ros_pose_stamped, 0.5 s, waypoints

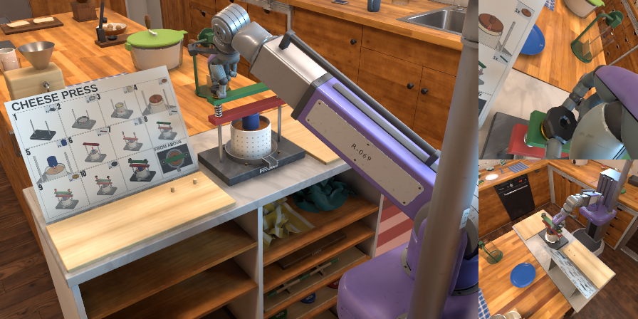R 634 192 231, -2 1 -100, 96 -27 -2, 14, tips 17 24 104, 17 72 105, 7 32 77, -9 29 70, -16 31 60. Camera -383 698 698, 76 -42 -50, -50 -87 -3
pose: {position: {x: 0.6336, y: 0.1925, z: 0.2308}, orientation: {x: -0.798, y: -0.603, z: 0.003, w: 0.009}}
gripper: {position: 0.0136}
thumb: {thumb_x: 0.0165, thumb_y: 0.0237, thumb_z: 0.1042}
index: {index_x: 0.0170, index_y: 0.0723, index_z: 0.1048}
middle: {middle_x: 0.0067, middle_y: 0.0323, middle_z: 0.0767}
ring: {ring_x: -0.0086, ring_y: 0.0288, ring_z: 0.0700}
little: {little_x: -0.0164, little_y: 0.0310, little_z: 0.0599}

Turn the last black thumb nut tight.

pose: {position: {x: 0.6328, y: 0.1953, z: 0.2308}, orientation: {x: -0.966, y: -0.259, z: 0.000, w: 0.000}}
gripper: {position: 0.0154}
thumb: {thumb_x: 0.0166, thumb_y: 0.0226, thumb_z: 0.1042}
index: {index_x: 0.0170, index_y: 0.0733, index_z: 0.1048}
middle: {middle_x: 0.0067, middle_y: 0.0331, middle_z: 0.0782}
ring: {ring_x: -0.0086, ring_y: 0.0296, ring_z: 0.0715}
little: {little_x: -0.0164, little_y: 0.0309, little_z: 0.0614}
